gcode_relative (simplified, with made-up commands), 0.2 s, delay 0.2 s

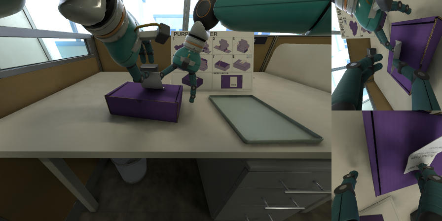R 581 -32 61, 7 33 -94, 18 93 33, 126, tips 0 -75 146, 12 77 145, -12 73 147. L 517 54 164, 82 -18 -54, -53 9 -84, 22, tips 0 22 146, 12 -17 147, -12 -17 146. Base. Head 0 32. Camera 190 0 222, 85 0 -53, 0 -100 0

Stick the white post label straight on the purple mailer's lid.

T1 G91 G1 X0.0 Y0.0 Z0.0 A0.0 B0.0 C0.0 S116.6
T1 M100 (index) 0.0 -0.9 1.4
T1 M100 (middle) 0.0 0.6 1.2
T2 G91 G1 X-2.1 Y0.6 Z-0.2 A0.0 B0.0 C0.0 S16.0
T2 M100 (thumb) 0.0 3.6 1.6
